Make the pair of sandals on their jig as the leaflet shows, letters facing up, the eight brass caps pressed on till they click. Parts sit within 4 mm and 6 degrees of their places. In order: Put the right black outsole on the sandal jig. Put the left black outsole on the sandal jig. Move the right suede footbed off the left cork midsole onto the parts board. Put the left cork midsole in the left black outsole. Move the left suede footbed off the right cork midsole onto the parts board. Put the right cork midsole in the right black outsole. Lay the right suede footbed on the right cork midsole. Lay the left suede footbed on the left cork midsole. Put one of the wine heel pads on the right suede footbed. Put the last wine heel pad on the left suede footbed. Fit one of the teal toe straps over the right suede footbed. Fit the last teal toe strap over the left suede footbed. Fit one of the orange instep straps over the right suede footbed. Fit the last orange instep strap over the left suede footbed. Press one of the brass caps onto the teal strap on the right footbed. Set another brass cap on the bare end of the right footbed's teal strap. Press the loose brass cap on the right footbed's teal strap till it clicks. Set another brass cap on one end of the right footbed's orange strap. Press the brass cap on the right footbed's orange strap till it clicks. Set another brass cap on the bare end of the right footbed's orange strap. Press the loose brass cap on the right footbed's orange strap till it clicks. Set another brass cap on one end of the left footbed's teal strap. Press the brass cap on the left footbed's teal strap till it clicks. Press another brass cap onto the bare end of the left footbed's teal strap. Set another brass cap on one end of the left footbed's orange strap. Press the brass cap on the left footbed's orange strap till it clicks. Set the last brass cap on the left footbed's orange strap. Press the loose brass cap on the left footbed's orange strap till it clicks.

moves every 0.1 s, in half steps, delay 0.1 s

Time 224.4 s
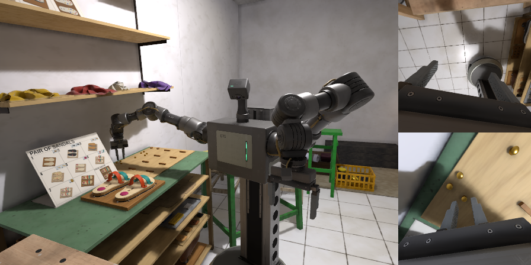C512 R359629659500600500590500544028e423546645 L562594414500600500428500570110e616514446

R500532500
R500540500
R498536500
R500522500
hold
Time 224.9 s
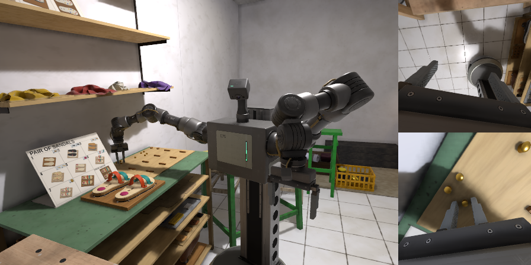C512 R359636659500600500590500544028e422550646 L562594414500600500428500570110e616514446

hold
R500498500500500500472
hold
hold
hold
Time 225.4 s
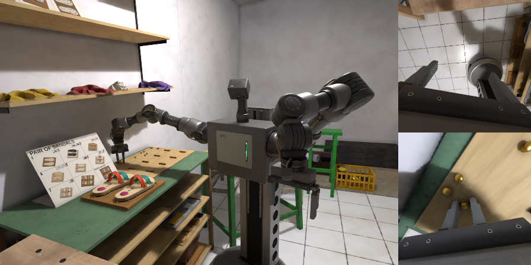C512 R359636659500600500590500544013e422550646 L562594414500600500428500570110e616514446

hold
hold
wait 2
R508474491
R520452477500496500500
R545446449500490500500
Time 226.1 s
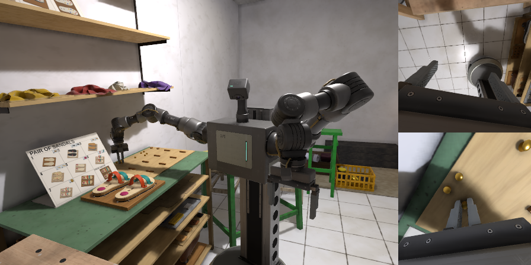C512 R360632658500600500589500545013e424547647 L562594414500600500428500570110e616514446

R568460424500482500500
R581474406500478498500
R584482401500476498500
R583486395500476498500
R578486392498476498500
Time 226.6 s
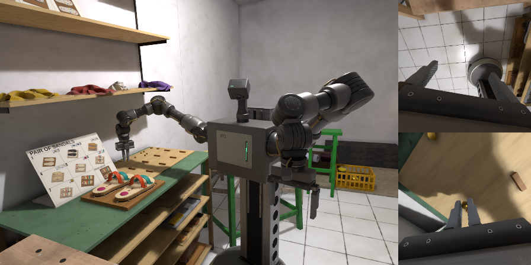C512 R381625634499600501579500561013e435537657 L562594414500600500428500570110e616514446

R574484387498476498500
R571484382498474498500
R565486379498474500500
R560486376498476498500
R554486373498476498500
